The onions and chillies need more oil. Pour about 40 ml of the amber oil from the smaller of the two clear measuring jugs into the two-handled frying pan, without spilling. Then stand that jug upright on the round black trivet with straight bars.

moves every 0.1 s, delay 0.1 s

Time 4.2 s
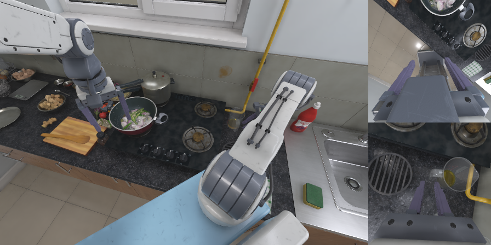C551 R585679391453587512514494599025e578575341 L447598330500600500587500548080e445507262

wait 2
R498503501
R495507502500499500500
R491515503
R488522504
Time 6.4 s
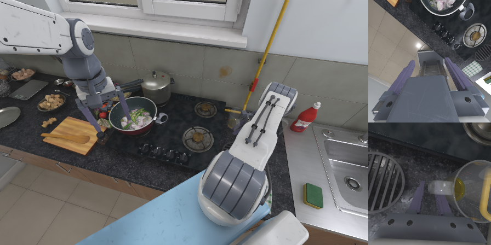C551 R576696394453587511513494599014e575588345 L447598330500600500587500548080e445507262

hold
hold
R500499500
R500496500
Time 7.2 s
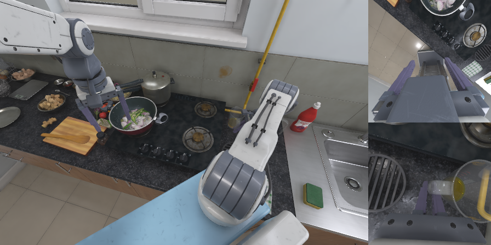C551 R575691393453588511513494599010e574583345 L447598330500600500587500548080e445507262

R501474500
R500483500
hold
hold
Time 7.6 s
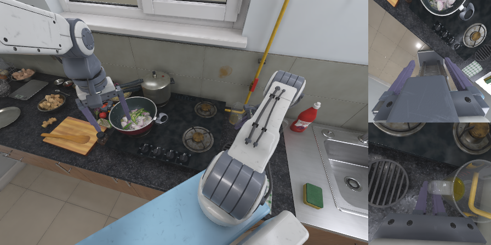C551 R576684393453588511513494599010e574577345 L447598330500600500587500548080e445507262

R500499500
hold
R501498500501500500500
R500494500
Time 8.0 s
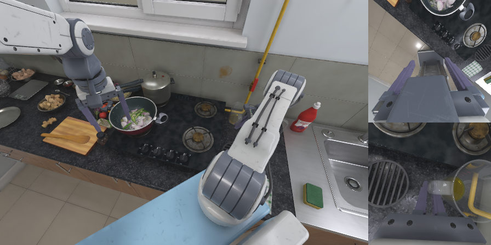C551 R575684393453587511513494599010e574577345 L447598330500600500587500548080e445507262

R499487500501501500500
R495474500501502500500
R490463499501503500500
R481453497500504500500
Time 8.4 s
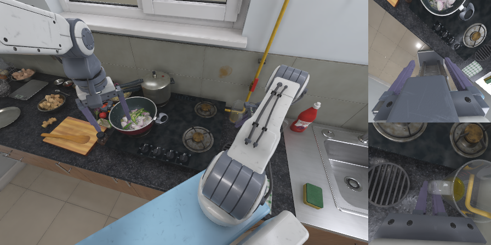C551 R574677393453587513515493599010e573569344 L447598330500600500587500548080e445507262

R471448495500505501500
R460449494500505501500
R452453492500505501500
R446461490500505500500
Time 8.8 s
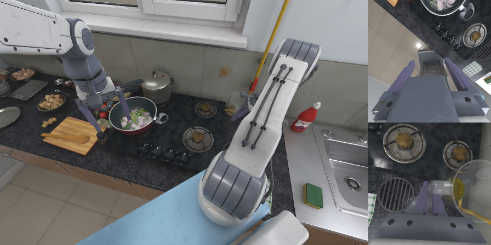C551 R562660392454587516521494598010e565549342 L447598330500600500587500548080e445507262

R443467489500505500500
R440472488500506500500
R438476488500506501500
R436480487500505501500
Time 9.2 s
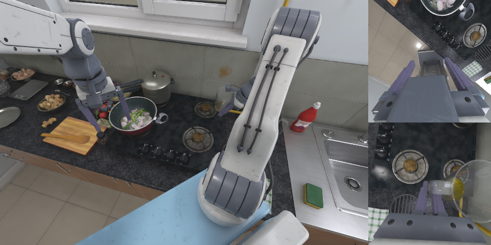C551 R541650388455587519528494596010e552534338 L447598330500600500587500548080e445507262

R435483487501505500500
R435486487501505500500
R434488487500505500500
R434490488500505501500
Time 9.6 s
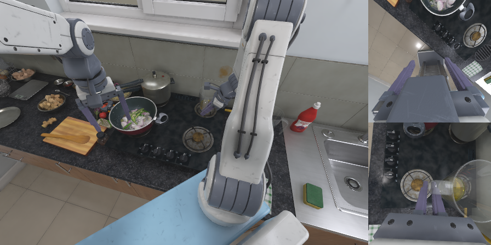C551 R518645384457587522534493594010e537525335 L447598330500600500587500548080e445507262

R434491488500505501500
R434492487499505501500
R434493487499505501500
R433493488498505501500
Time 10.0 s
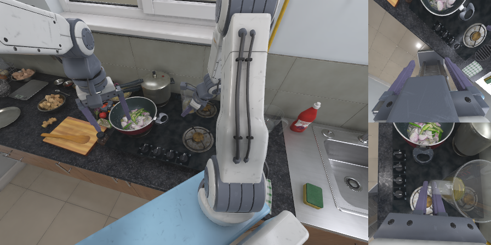C551 R494642380458587523540495592010e523521332 L447598330500600500587500548080e445507262

R433493488497505502500
R433492489495505503500
R433491490494505504500
R433488490491504505500
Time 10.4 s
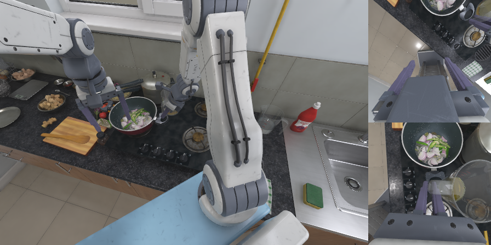C551 R471640377457588521546501589010e509520328 L447598330500600500587500548080e445507262

R434486492488504507500
R439483494485504509500
R445481496482503510500
R454481499481503511500
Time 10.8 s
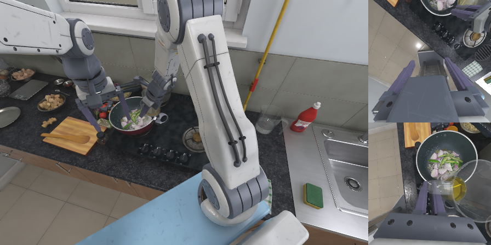C551 R449635374449585508548521585010e501523328 L447598330500600500587500548080e445507262

R462482501480502511500
R469483504480502512500
R473485506480501512500
R476488507480501512500
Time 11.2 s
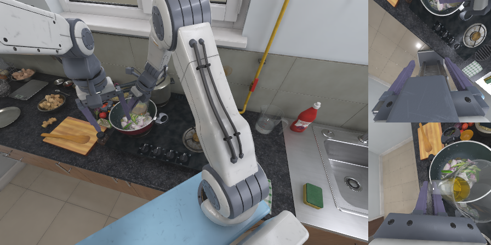C551 R436629375437577489545547576010e499529334 L447598330500600500587500548080e445507262

R479492508480500512500
R483498510481501512500
R488504511482500512500
R494511510484500510500
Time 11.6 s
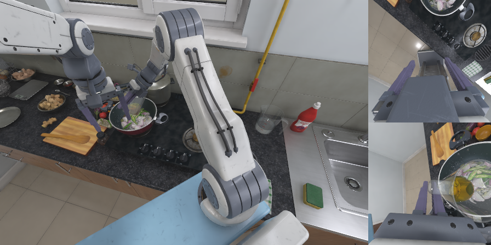C551 R430628379427562472537570561010e498541344 L447598330500600500587500548080e445507262

R498514510486500508500
R501513508490501506500
R501511506493501504500
hold
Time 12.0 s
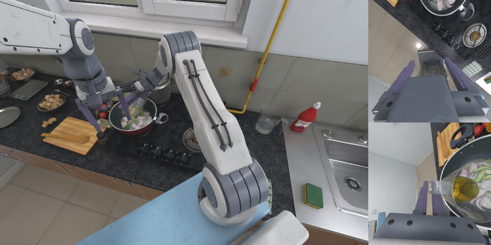C551 R430633382422551464530581550010e499553351 L447598330500600500587500548080e445507262

hold
hold
hold
hold
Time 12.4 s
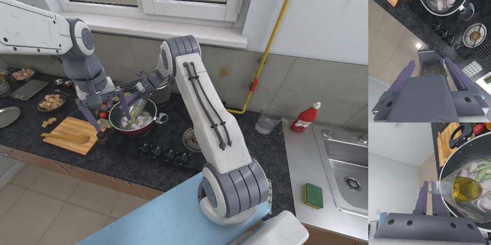C551 R430633382422550464530582549010e499555352 L447598330500600500587500548080e445507262

hold
hold
hold
hold
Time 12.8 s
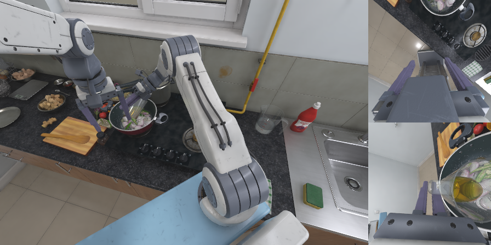C551 R430633382422551464530582549010e499555352 L447598330500600500587500548080e445507262

hold
R501500500
hold
hold
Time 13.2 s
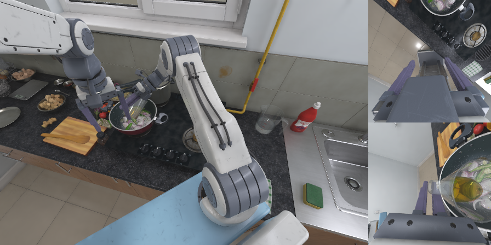C551 R430633382422551464530582549010e499555352 L447598330500600500587500548080e445507262

hold
R500499500
hold
hold
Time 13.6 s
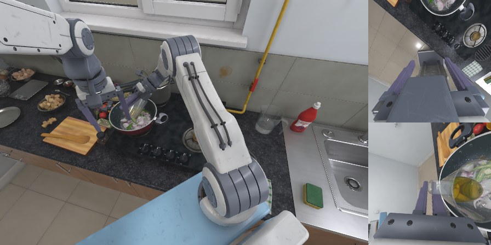C551 R430633382422551464530582549010e499555352 L447598330500600500587500548080e445507262

hold
hold
hold
hold
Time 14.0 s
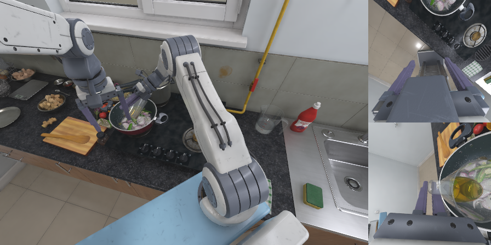C551 R430633382422551464530582549010e499555352 L447598330500600500587500548080e445507262

hold
hold
hold
hold
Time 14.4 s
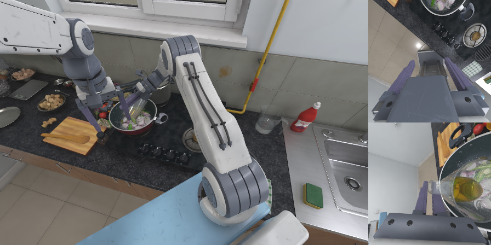C551 R430633382422551464530582549010e499555352 L447598330500600500587500548080e445507262

hold
hold
hold
hold
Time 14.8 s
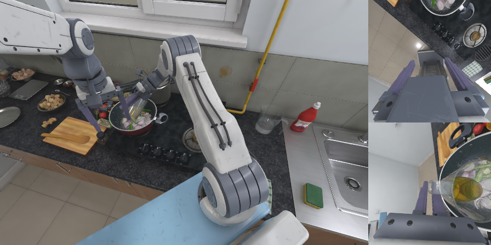C551 R430633382422551464530582549010e499555352 L447598330500600500587500548080e445507262

hold
hold
hold
hold
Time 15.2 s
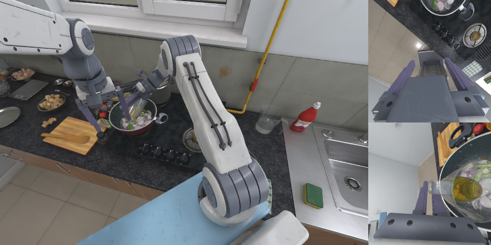C551 R430633382422551464530582549010e499555352 L447598330500600500587500548080e445507262

hold
hold
hold
hold
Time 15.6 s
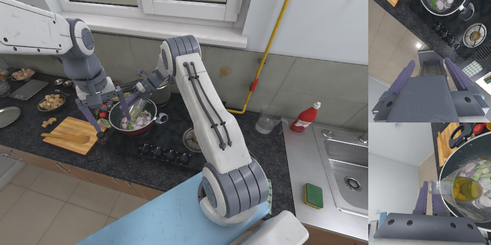C551 R430633382422551464530582549010e499555352 L447598330500600500587500548080e445507262

hold
hold
hold
hold
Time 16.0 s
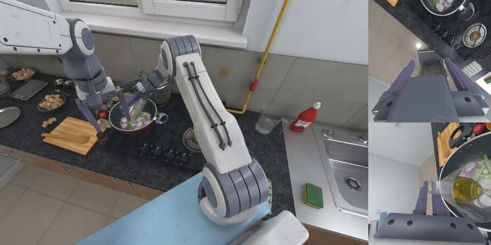C551 R430633382422551464530582549010e499555352 L447598330500600500587500548080e445507262

R502498505495500503500
R505496509490500506500
R508496514486500509500
R509496515485500509500
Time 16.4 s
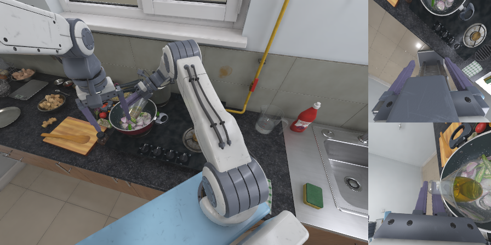C551 R431633385419542459525588541010e501561355 L447598330500600500587500548080e445507262

R509497514485500509500
R508498513487500508500
R506499510489500507500
R504499507492500505500
